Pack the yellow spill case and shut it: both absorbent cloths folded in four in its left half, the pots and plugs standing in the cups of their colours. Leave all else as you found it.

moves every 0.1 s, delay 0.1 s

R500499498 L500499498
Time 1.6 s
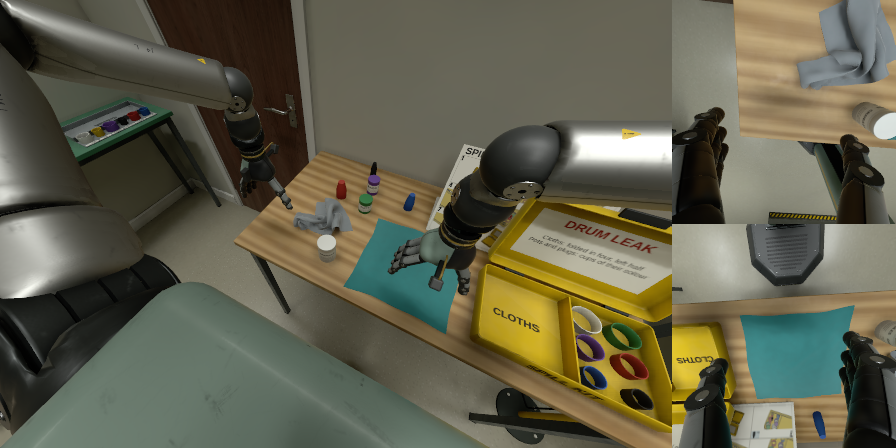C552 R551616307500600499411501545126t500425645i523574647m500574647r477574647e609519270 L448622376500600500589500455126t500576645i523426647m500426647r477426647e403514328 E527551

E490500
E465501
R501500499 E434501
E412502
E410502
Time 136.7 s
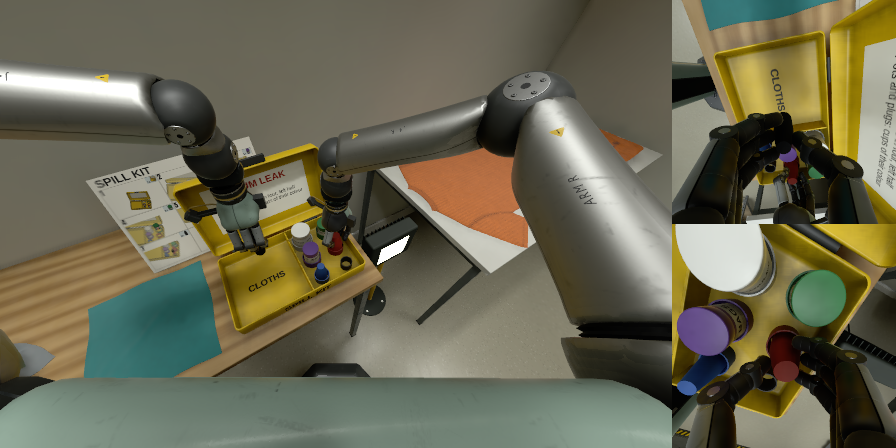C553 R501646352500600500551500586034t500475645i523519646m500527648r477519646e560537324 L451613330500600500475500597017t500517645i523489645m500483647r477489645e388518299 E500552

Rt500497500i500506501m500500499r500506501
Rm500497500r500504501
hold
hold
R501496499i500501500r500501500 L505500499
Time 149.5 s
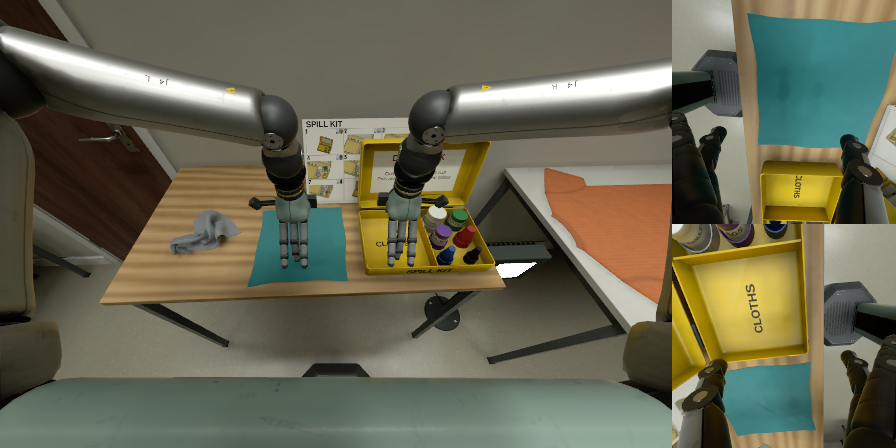C553 R539621341501600499500499400126t500424645i523603629m500573647r477603629e601524310 L476622341500600500500500600126t500576645i523397629m500426646r477397629e415519315 E500552

hold
hold
hold
hold
hold
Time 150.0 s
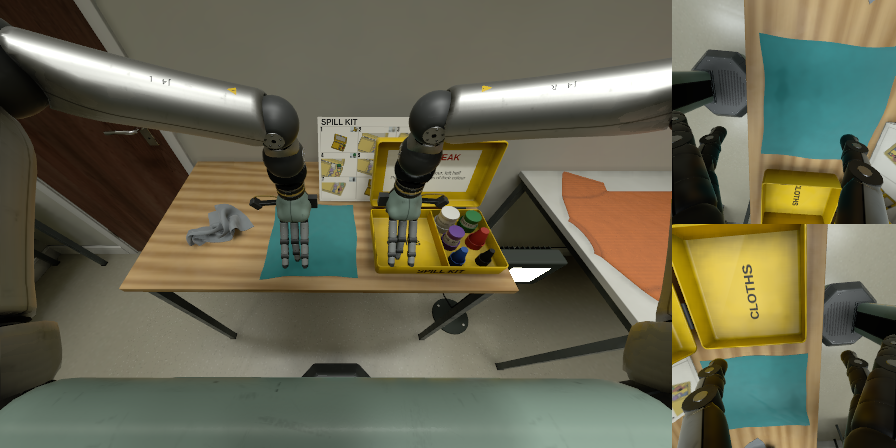C553 R538622341500600499500499400126t500424645i523603629m500573647r477603629e598524309 L476622341499600499500501600126t500576645i523397629m500426646r477397629e413519315 E500552

hold
hold
hold
hold
R496503502t500504500m500497500 L496503502t500497500m500504500
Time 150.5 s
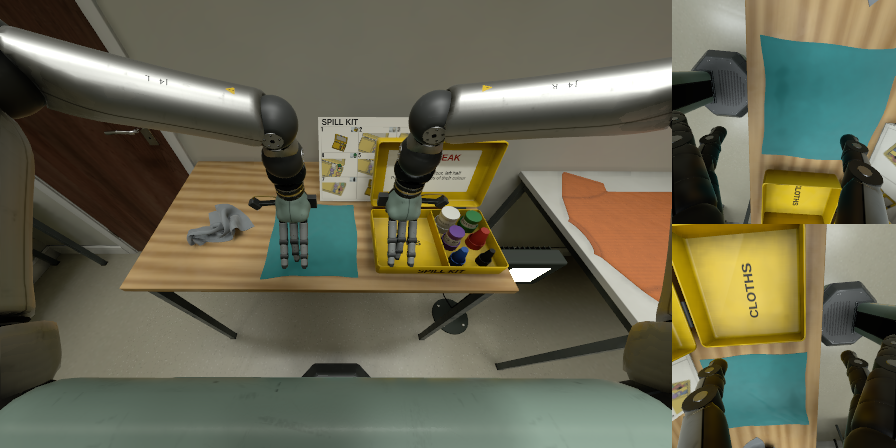C553 R538621341500600499500499400126t500424645i523603629m500573647r477603629e599524310 L476622341500600500500500600126t500576645i523397629m500426646r477397629e414519315 E500552

R491508506t500508500m500493500 L490507506t500493500m500507500
R483515512t500510500m500490500 L483514511t500490500m500509500
R477521517t500511500m500490500 L477521516t500489500m500510500
R471528522t500510500m500490500 L471527521500499500500t500490500m500510500
R468531525500499500500t500508500m500490500 L468529524t500492500m500511500
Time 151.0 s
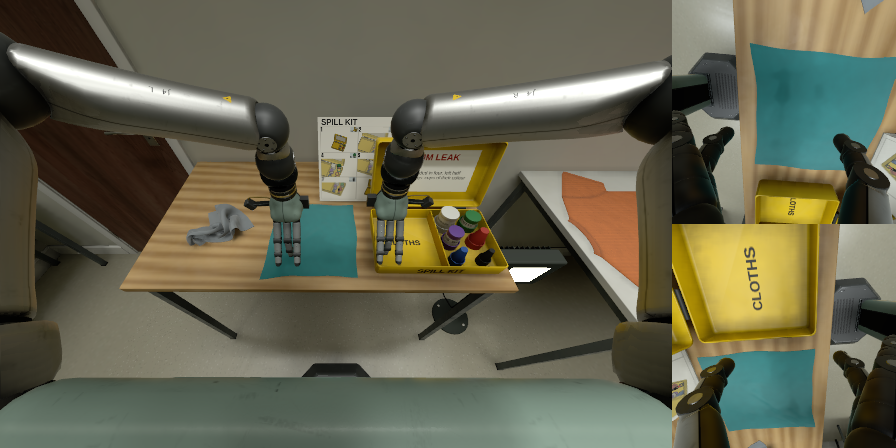C553 R530630348500600499500499400109t500436645i523603629m500562647r477603629e587530317 L468629348500600499500501600109t500565646i523397629m500438647r477397629e409525316 E500552

R467532526t500506500m500489500 L468530524t500494499m500511500
R469532524t500506500m500489500 L469530523t500495499m500511500e490526503
R475532519t500507500m500489500 L474530519t500494499m500511500e493529504
R481532515t500507500m500489500 L481530514t500493500m500512500e497524504
R488528509t500508500m500488500 L489527508501499500500t500491500m500512500e503519505
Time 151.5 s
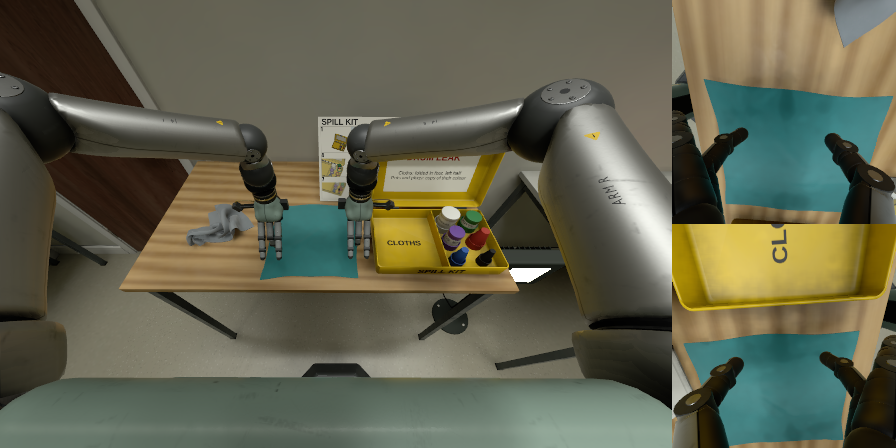C553 R516646360501600498501498400086t500444645i523603629m500547647r477603629e570540324 L453645359500600499499501600086t500556645i523397629m500452647r477397629e405536316 E500552

R495524504t500509500m500488500 L495522503t500491500m500512500
R499517501t500509500m500488500 L499516500t500491500m500511500
R501510499t500509500m500495500 L501509499t500491500m500505500
Rt500509500m500495500 L501504498t500491500m500505500
Rt500508500 L501500499t500491500
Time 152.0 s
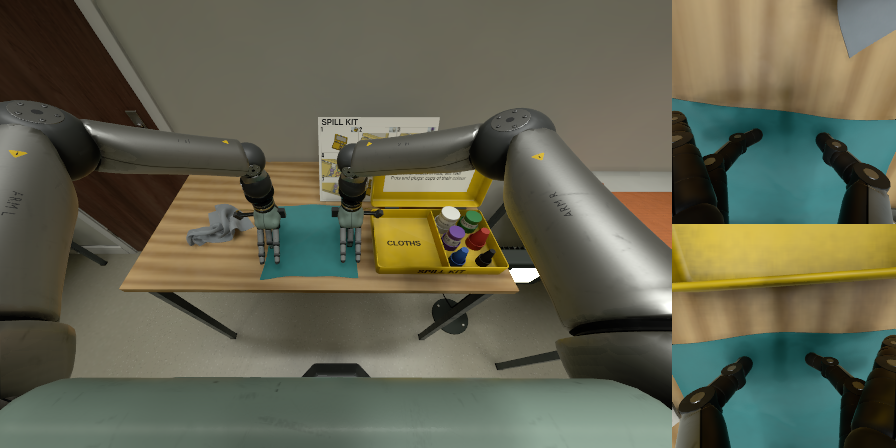C553 R512658363500600499501499400059t500455645i523603629m500532647r477603629e563549325 L449657362500600499498501600059t500545645i523397629m500468647r477397629e406543318 E500552

R500499499t500510500 Lt500490500
Rt500511500m500497500 Lt500489500m500503500
Rt500502499i500499501m500495499r500499501 Lt500498499m500505499
Rt500504499i500497502m500489498r500497503 Lt500496499i500502502m500511498r500502502
Rt500503500i500499500m500499500r500499500 Lt500497500i500500499m500501500r500501500
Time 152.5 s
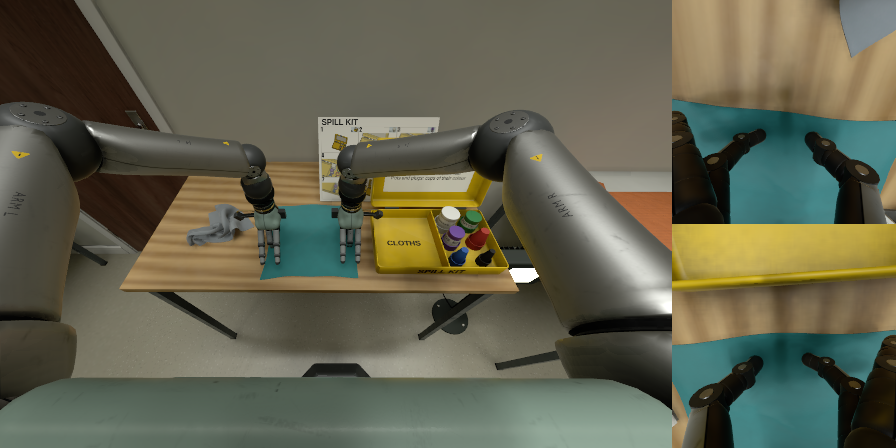C553 R512659363500600499501499400043t500467645i523603629m500527647r477603629e563549325 L449657362500600500498500600043t500533645i523397629m500472647r477397629e406543318 E500552

Rt500503500i500501499m500499500 Lt500498500m500499500
Rt500504500m500505501r500502498 Lt500496500m500495501r500498498
Li500496496r500498498
R501499499t500502500 Lt500498500i500496496
Lr500496496
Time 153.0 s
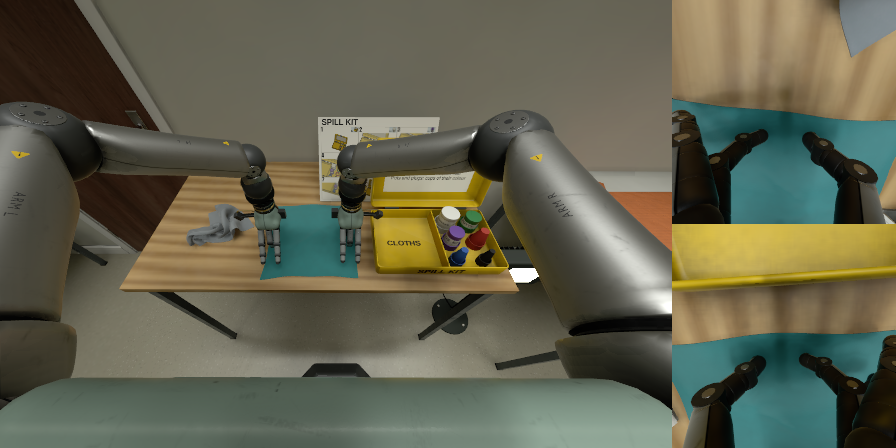C553 R512659363500600499501499400038t500471645i523603629m500526647r477600631e563549325 L449657362500600500498500600038t500529645i523401632m500473647r477401633e406543318 E500552

Lr500497498
hold
Lr500496496
R503502499500499501500 L501502499r500498498
R504505500 L502505500
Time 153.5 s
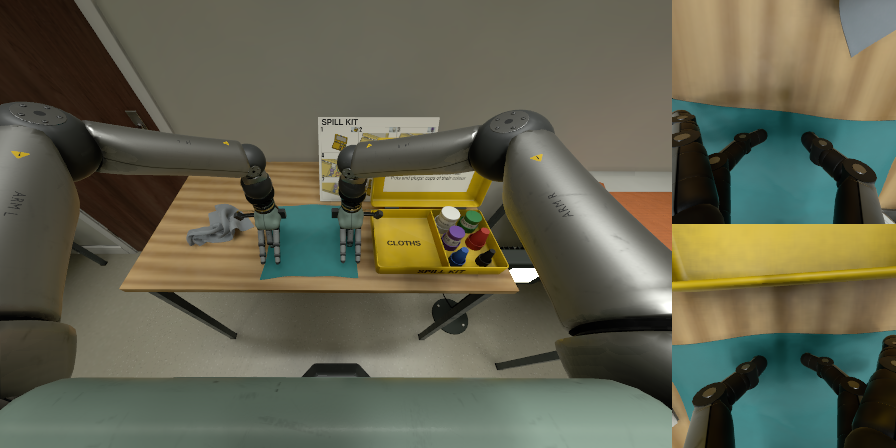C553 R512659363500600499502499400038t500471645i523603629m500527647r477601631e564549325 L449657362500600500498500600038t500529645i523401632m500473647r477398630e406544318 E500552

R503505500 L502505500500501500500
R502505499 L501504499i500496496
R502504499 L500504499
Rt500499500 L500504499
L500504499499500500500i500496496
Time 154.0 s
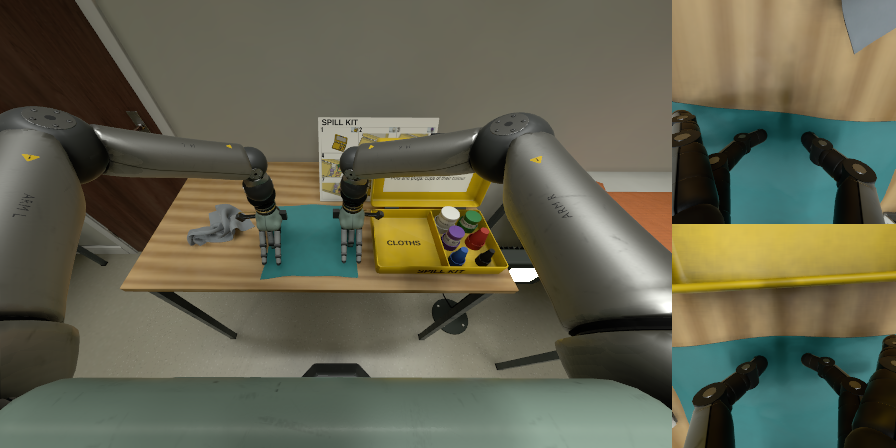C553 R513660364499600499502499400038t500472645i523603629m500528646r477601631e564550326 L450659363500600500499500600038t500529645i523401633m500473646r477398629e406545319 E500552

Rt500501500m500499500r500502498 Lt500499500m500501500
Rt500504500m500495500 Lt500496500m500505500
R502503499m500496500 L500503498
Rt500504500 Li500496496
Rt500505500m500496500 Lt500496500m500504500
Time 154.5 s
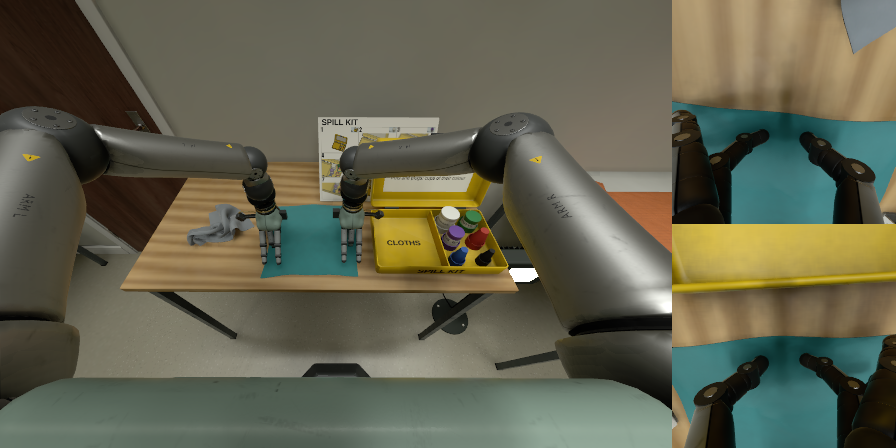C553 R513660364499600499502499400034t500474645i523603629m500525646r477600631e564550326 L450659363500600500499500600033t500527644i523402633m500476646r477398629e407545319 E500552

Lm500504500
Rt500505500m500496500 Lt500496501m500504501
R502504497t500505500m500496501 Lm500504501
Rt500505500 Lt500496500m500504500
Rt500505500m500496501 Lt500495500m500505500
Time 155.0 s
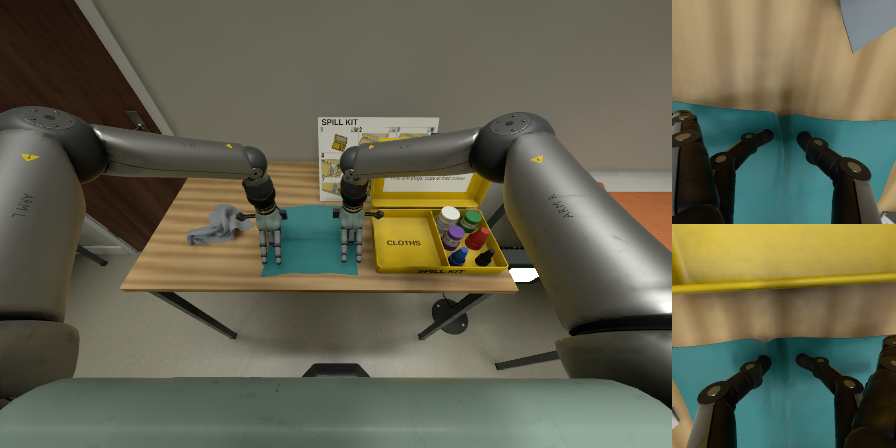C553 R513660364499600500502500400027t500477645i523603629m500521646r477600631e564550326 L450659363500600500499500600025t500524645i523402633m500481647r477398629e406545319 E500552

R502503498t500505500m500496500 L500503498t500495500m500505500
Rt500505500m500495500 Lm500505500
R501504498t500505500m500495500 Lt500496500m500505500
Rt500505500m500496500 Lt500496500m500505500
R501503496t500506500m500496500 Lt500496500m500505500
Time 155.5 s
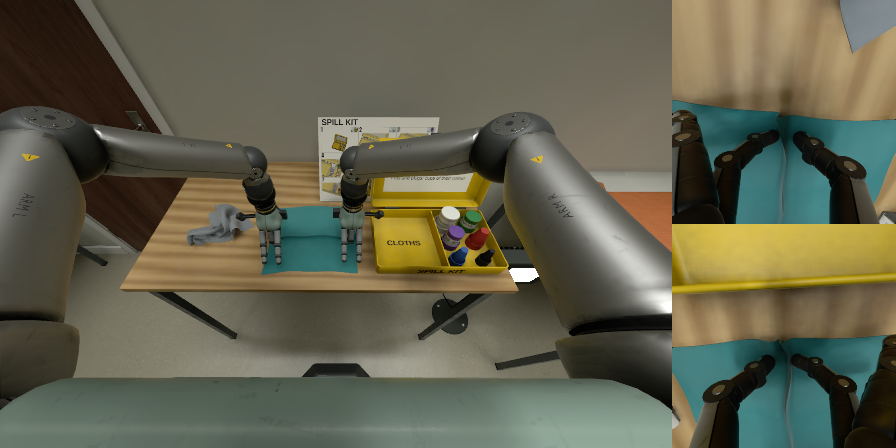C553 R513660365499600500502500400016t500481645i523603629m500514646r477600631e564550325 L450659363500600500499500600013t500518645i523402633m500488647r477398629e406545319 E500552

Rm500496500 Lt500496500m500505500
Rt500506499m500496500 Lt500496500m500505500
Rt500506499m500496500 Lt500496500m500505500
Rt500506499m500495500 Lt500496500m500505500
Rt500505500 Lt500496500m500505500
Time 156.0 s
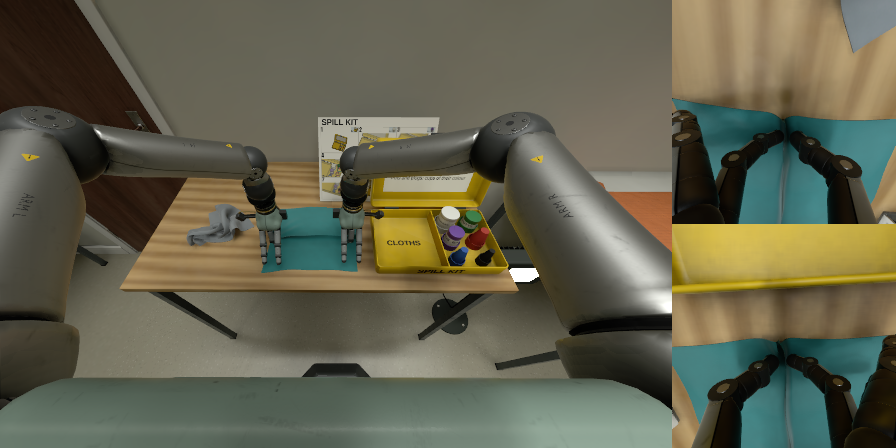C553 R513660364499600500502500400005t500487645i523603629m500509646r477600631e564550325 L450659363500600500499500600004t500515645i523402633m500493647r477398629e406545319 E500552

R502504498t500505500m500495500 L499504498t500495500m500506500
Rt500505500m500495500 L499504498t500499500m500502499
Rt500501500m500499500 Lt500494497i500497497m500510495r500502502
R502504499500500499500t500506497i500498502m500491496r500501499 L499504498t500488495i500501500m500517491r500506505
Rt500511495i500494505m500483492r500498501 L499503498t500486494i500503503m500521489
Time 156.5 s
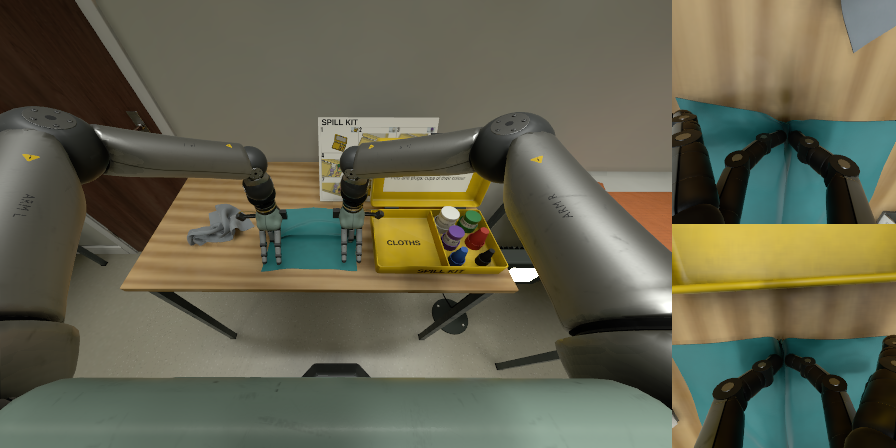C553 R513659364499600499502499400002t500489645i523603629m500509647r477600631e564550326 L450659363500600500499500600000t500514645i523402634m500496646r477398630e406545319 E500552

R502503498t500514494m500479490r500495504 Li500504503r500506505
Ri500494505m500479490r500494505 Li500504503r500506505
Rt500513494i500494505r500495503 Li500504503r500507505
Ri500494505r500497502 Li500504503r500507505
Ri500493505r500498502
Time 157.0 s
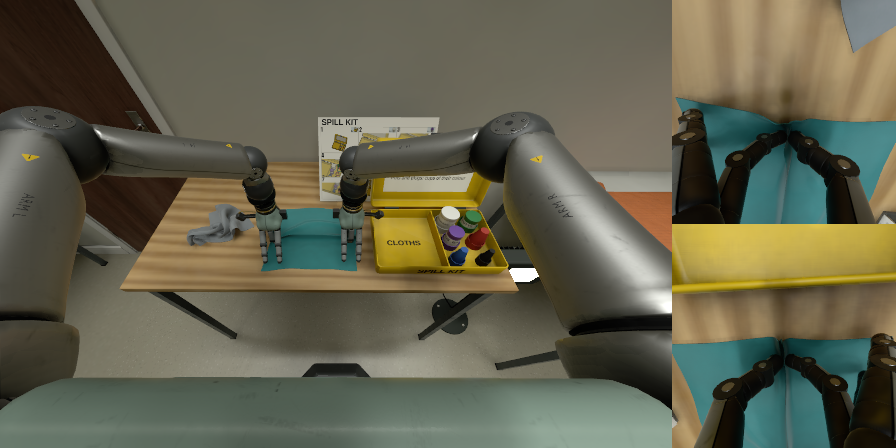C553 R513660364500600500502500400001t500490645i523595636m500508647r477591639e564550326 L450659363500600500499500600000t500514645i523409639m500496646r477408638e406545319 E500552

Rr500494503 Lr500505503
Rr500496502
R502502499i500497502r500499500 L499502498
R503500499 L499500498r500503502
R503496498 L498497497r500503502
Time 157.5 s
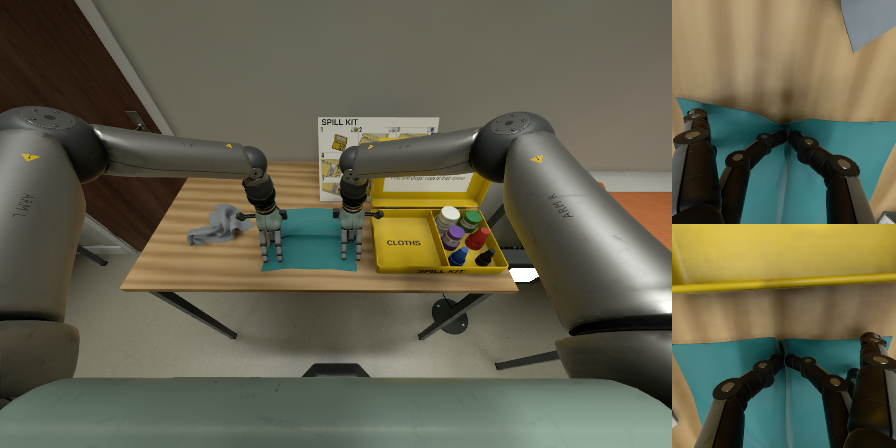C553 R513659364500600499502499400000t500491644i523588641m500508647r477583644e564550325 L450659363500600499499501600000t500514645i523411640m500496646r477414642e406545319 E500552

R503491497 L497493497
R502485493 L498487493r500501500
R501480488 L498481487r500499499
R499474480 L498474480r500500499
R498470474i500501499 L498471474r500502501
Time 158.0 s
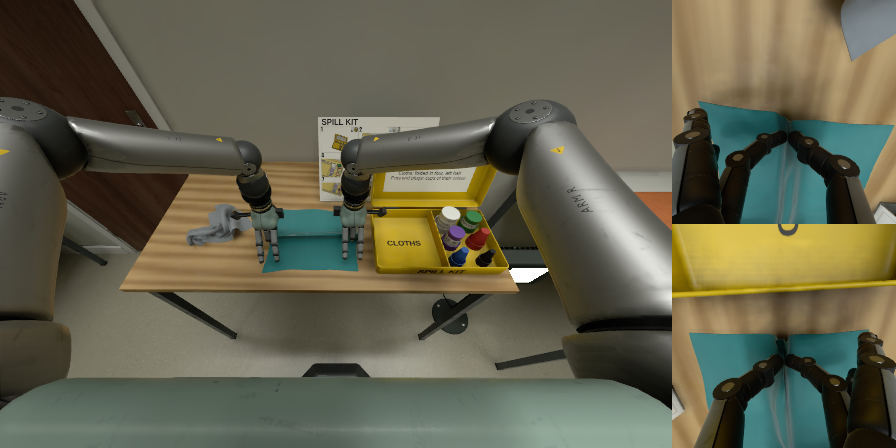C553 R513651359500600500502500400000t500490645i523587641m500508647r477583643e569544324 L448651357500600499499501600000t500514645i523411640m500496646r477416643e401540315 E500552

R497469470 L498469471r500504502
R497470469499500500500i500499500 L498469469499500500500r500504502
R497473466498500500500i500497501 L498471467497500500500
R497476464496500500500i500496502e507485496 L497474464496500500500e487484486
R497478462495501500500i500495502 L497477463496500500500r500502501
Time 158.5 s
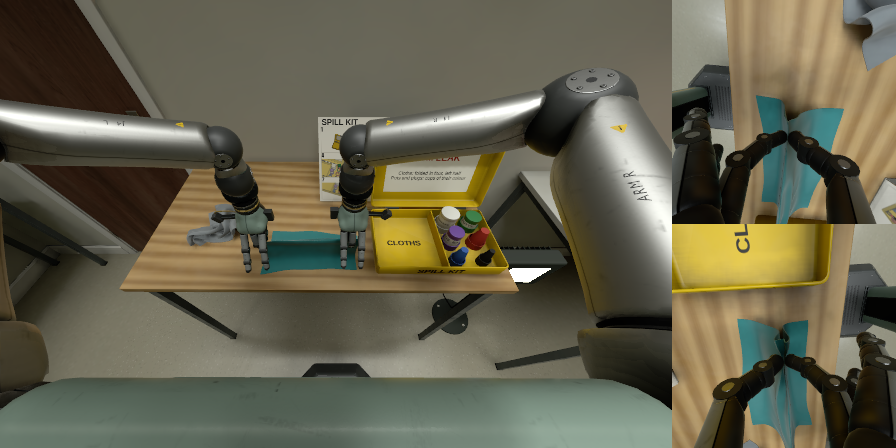C553 R511637343500600498502498400000t500490644i523585642m500508647r477583643e574536322 L447636342500600497499503600000t500514645i523411640m500496646r477421645e393532309 E500552

R497480461495501500500i500495502 L497478462495500500500
R496480460495500500500i500495502e501483495 L496478461495501500500
R496480461495500500500e498478494 L496478462495501500500
R496481462496501500500i500498501e499484495 L497479463495500500500
R497483465496501500500 L498481466495500501500
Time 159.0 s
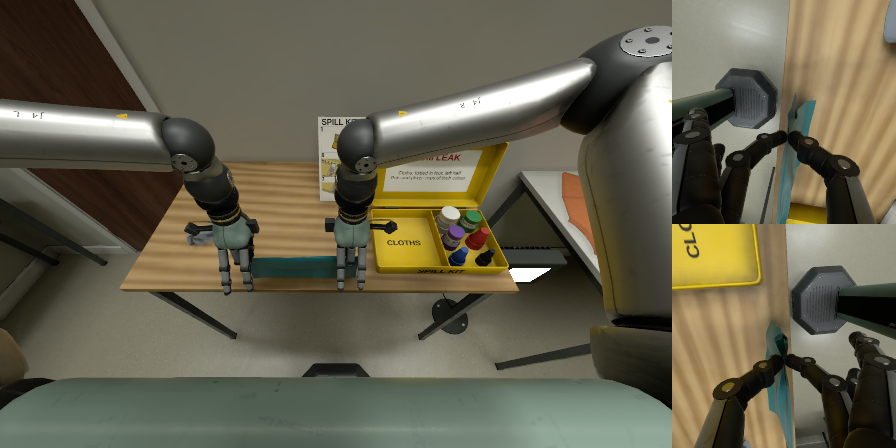C553 R509625321500599489500489401000t500490644i523578645m500508647r477583643e577525319 L444623320500599489500511599000t500514645i523411640m500496647r477422645e383525298 E500552

R499488474496500500500 L499486474
R500492483497500500500 L499490483497500500500
R501496492 L500495492
R500498498
hold
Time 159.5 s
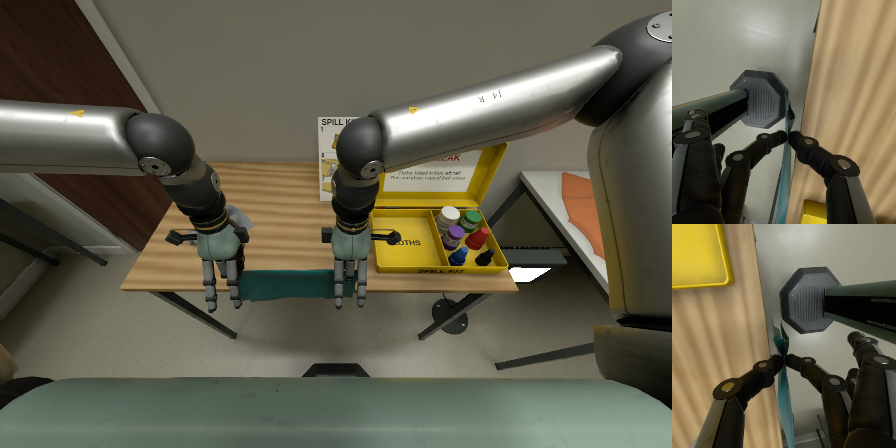C553 R508621313500599485500485401000t500491644i523578645m500508647r477583643e577524319 L443619312500599485499515599000t500514645i523411640m500496647r477422645e380523294 E500552

hold
hold
hold
R502500498
L502499499
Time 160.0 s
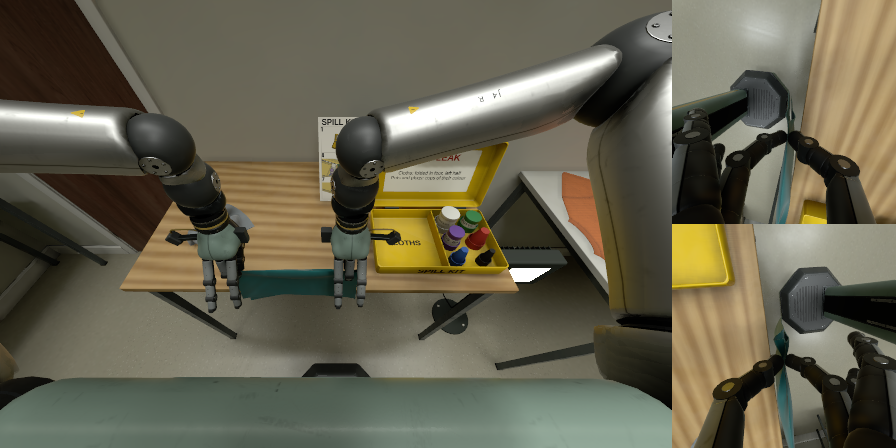C553 R508621313500599485500485401000t500491644i523578645m500508647r477583643e577524319 L443619312500599485500515599000t500514645i523411640m500496647r477422645e380523294 E500552

hold
hold
hold
hold
R501505499 L501505498
